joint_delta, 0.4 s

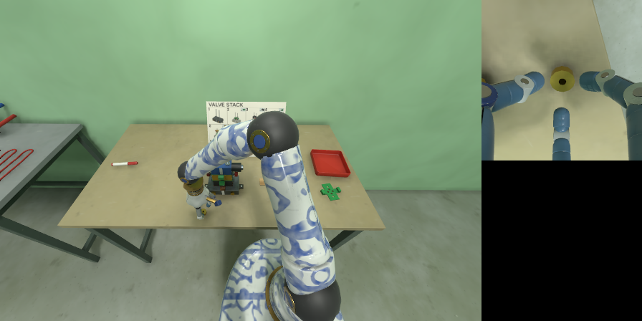R joints -18 38 36 111 -32 41 -53, 359 317 47, 0 1 -100, -59 81 1, 40, tips 0 -28 146, 24 14 146, -25 14 147. Torso joints 570. Base. Head 0 48. Camera 19 151 732, 67 0 -74, 0 -100 0

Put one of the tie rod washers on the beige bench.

R508489510496512515491501t500500500i501500500m499500500 B500500500
